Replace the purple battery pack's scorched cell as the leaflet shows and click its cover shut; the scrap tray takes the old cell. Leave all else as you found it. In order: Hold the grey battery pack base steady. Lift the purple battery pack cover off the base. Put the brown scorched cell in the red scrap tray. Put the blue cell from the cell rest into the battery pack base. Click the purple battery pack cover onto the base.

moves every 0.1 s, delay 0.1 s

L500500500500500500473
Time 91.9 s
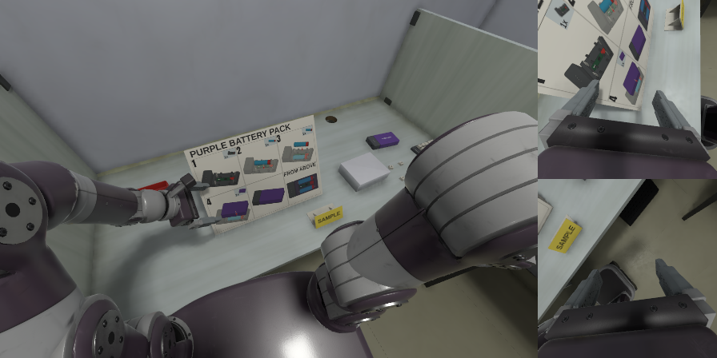C553 R591642299503595531596505473094e541537272 L460639333549572548540531414094e441540267

R492499502498496502500 L499502495499499499500
R481499504496490504497 L498505486498498497460
R474500506494485505500 L496509477496498495460e497502495
R471500506493484506500 L495512469494497494460e495503494
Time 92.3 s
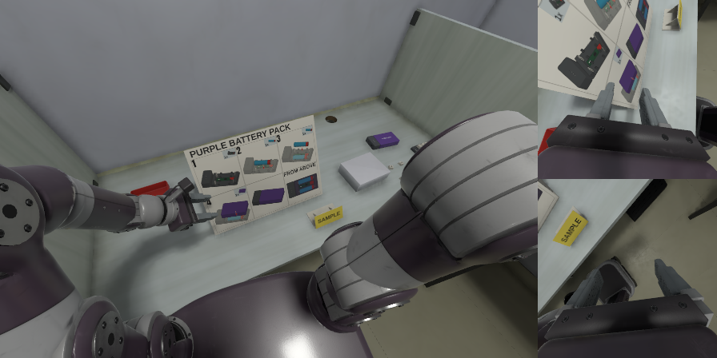C553 R584642301495597526599509486091e540537272 L459641327551572547543526414027e440541266

R471500506494484507500e498500500 L494514465493496493473e494504494
R470499506495484507497e502497502 L494515463493496493500e492505496
R470500506496484507500e504497502 L495514468494496494500e492505497
R470500507496483508500e504498503 L497511474495497496500
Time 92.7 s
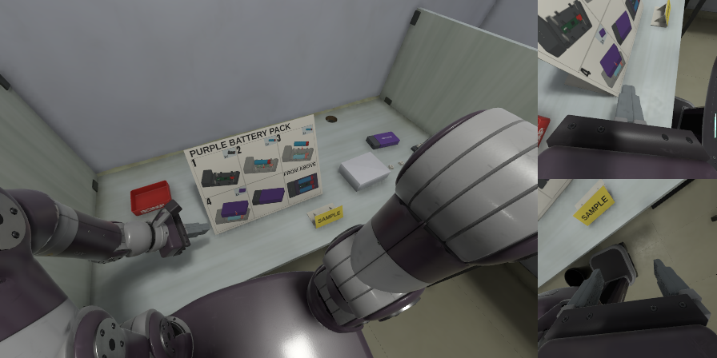C553 R572642303482597514598517508088e540536272 L456647313556570544550514415000e437543264

R470500507497483508500e504501503 L498507484496499498500
R469500507499483508497e504500503
R468500508500484508500e504500504 L500501499499500500500
R468500508500484509500e505501506
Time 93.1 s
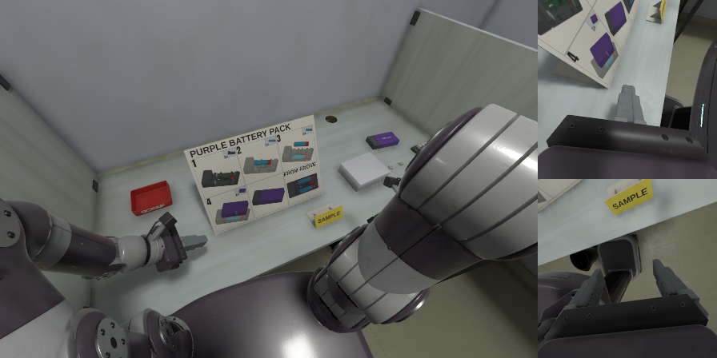C553 R559642306469595505591528531085e541536273 L456649308556571543552510415000e436544264

R468500508501483509500e504502507
R468501509503483508496e503501507
R466501509504484508500e503501508
R466501509504484509500e502501509
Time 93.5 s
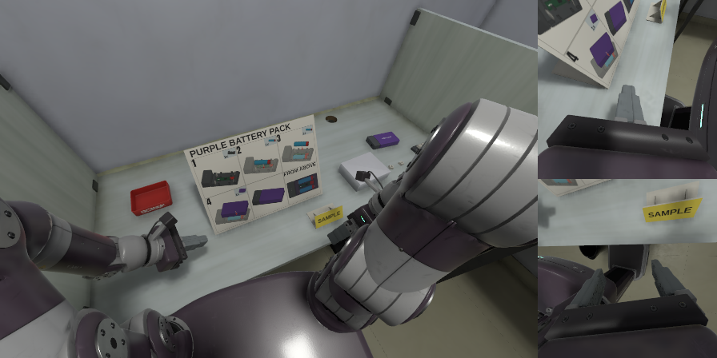C553 R545642310459591497577536553081e542537276 L456649308556571543552510415000e436543264

R466501509505484509500
R466501510507484508497
R465501510508485507500
R465502510509485507500
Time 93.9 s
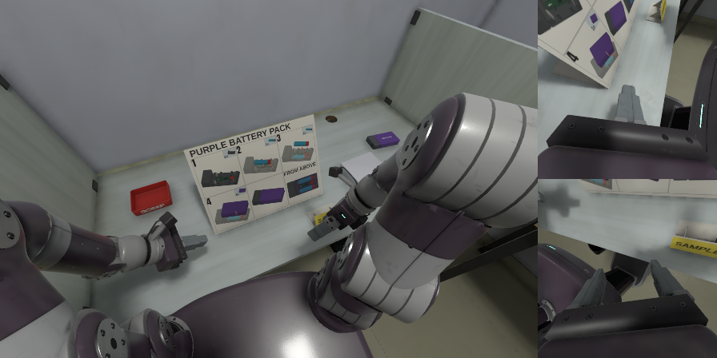C553 R531643314451587494558538572078e542537280 L456649308556571543552510415000e436543263

R465502511509485508500
R465502511510486507500
R465502511511487507500
R465503511512487506500
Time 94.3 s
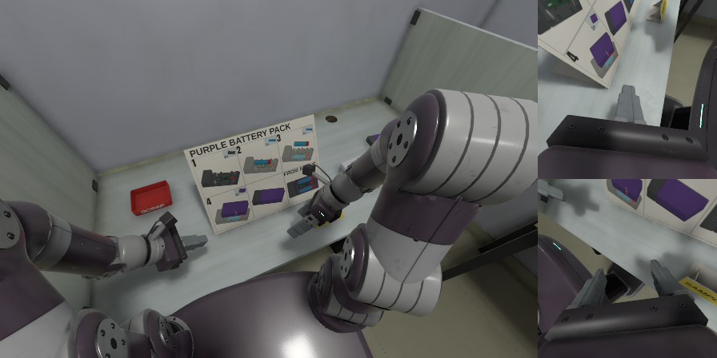C553 R516644318445583494537531588078e541539285 L456649308556571543552510415000e436543263

R466503512513487505500
R466503512513488505500
R466503512514488505500
R466504512515489504500
